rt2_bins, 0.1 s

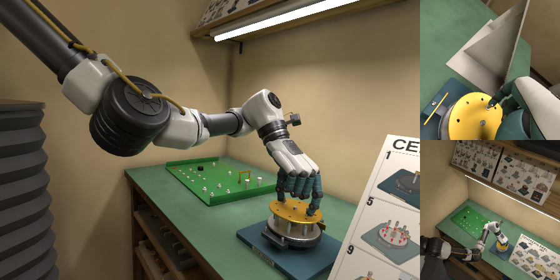R 342 -639 103, 0 0 -100, -51 -86 0, 40, tips 15 9 124, 15 82 125, 6 45 62, -10 43 56, -22 41 51. Base. Camera -167 -672 323, 89 42 -19, 44 -90 4

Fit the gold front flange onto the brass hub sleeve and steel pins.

0 128 128 128 128 128 128 190 128 128 128 128 128 128 128 128 128 128 128 128 128 128 128 128 128 128
